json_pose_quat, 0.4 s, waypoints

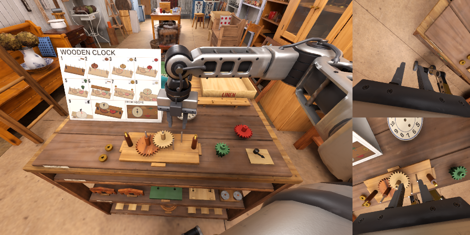R 397 -154 129, 0 1 -100, -51 -86 -1, 36. L 413 391 188, 0 0 -100, 4 -100 0, 32. Base. Head -23 45. Camera 115 -32 466, 65 -27 -71, -39 -92 0
{"right": {"position": [0.397, -0.154, 0.129], "rotation": [0.003, -0.964, 0.265, -0.001], "gripper": 0.036}, "left": {"position": [0.413, 0.391, 0.188], "rotation": [0.002, 1.000, 0.020, 0.000], "gripper": 0.032}, "base": [0.000, 0.000, 0.000], "head": [-0.397, 0.785]}

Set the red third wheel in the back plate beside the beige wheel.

{"right": {"position": [0.355, -0.308, 0.133], "rotation": [0.001, -0.942, 0.335, -0.002], "gripper": 0.040}, "head": [-0.394, 0.785]}
